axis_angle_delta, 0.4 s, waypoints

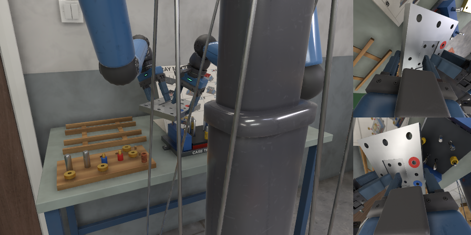R 351 -130 152, 33 19 -92, -80 -47 -38, 61. L 438 -77 156, -33 -20 -92, -79 -47 39, 61. Base. Camera -386 300 384, 83 -45 -31, -48 -88 -1

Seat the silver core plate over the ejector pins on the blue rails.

right position: -2.8 -2.4 0.7; rotation: 0.03 -0.09 -1.00 16.2; gripper: 6.0
left position: -2.8 -5.6 0.3; rotation: -0.04 0.07 -1.00 16.8; gripper: 6.0
base: 0.0 0.0 0.0
